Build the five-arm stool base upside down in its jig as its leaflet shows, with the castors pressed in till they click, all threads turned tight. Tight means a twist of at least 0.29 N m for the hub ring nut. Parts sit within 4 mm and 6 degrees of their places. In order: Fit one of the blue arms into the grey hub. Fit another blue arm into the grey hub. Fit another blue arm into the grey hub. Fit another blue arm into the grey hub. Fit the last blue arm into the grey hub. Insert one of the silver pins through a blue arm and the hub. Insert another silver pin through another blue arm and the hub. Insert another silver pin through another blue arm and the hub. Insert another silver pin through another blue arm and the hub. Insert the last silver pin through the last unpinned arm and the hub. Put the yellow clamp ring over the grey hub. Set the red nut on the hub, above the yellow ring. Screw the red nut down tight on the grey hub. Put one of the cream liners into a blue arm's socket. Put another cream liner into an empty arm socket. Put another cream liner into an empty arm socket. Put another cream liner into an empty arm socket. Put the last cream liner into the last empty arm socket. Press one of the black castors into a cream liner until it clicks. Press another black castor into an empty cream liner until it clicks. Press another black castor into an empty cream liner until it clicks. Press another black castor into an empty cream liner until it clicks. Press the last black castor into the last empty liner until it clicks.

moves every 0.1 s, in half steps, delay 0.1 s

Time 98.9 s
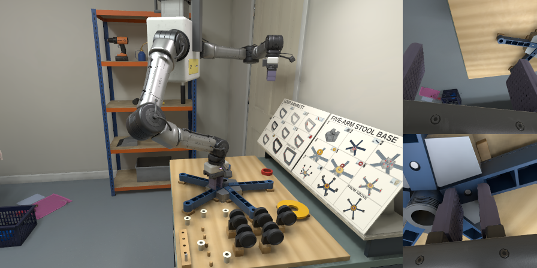C517 R513634490499600501417500444020e452552447 L587529584500600500480500402094e575497664

R493478471
R483482439
R476486415
R471490404
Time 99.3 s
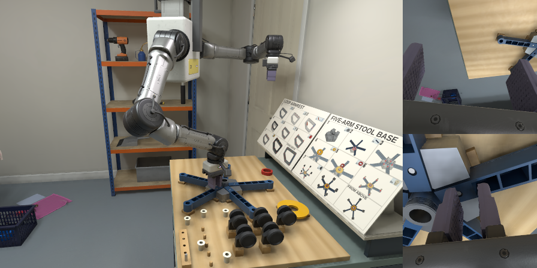C517 R510630481499600500417500444020e450543440 L587529584500600500480500402094e575497664

R472494401
R472494401
R472496401
R470496399
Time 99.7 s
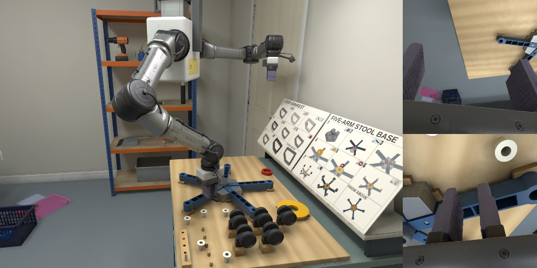C517 R504628460499600501417500444020e447528432 L587529584500600500480500402094e575497664

R470498399
R472498401
R472498401499500498500
R472498401
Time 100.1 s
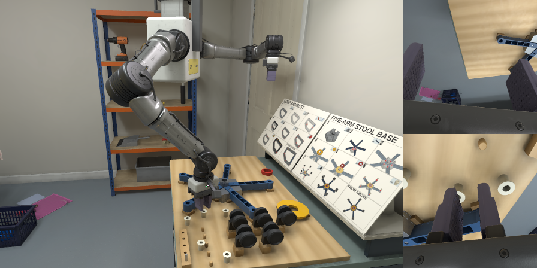C517 R497628438499600501417500444020e447517428 L587529584500600500480500402094e575497664

R470498402
R472500401
R472500401
R470502402
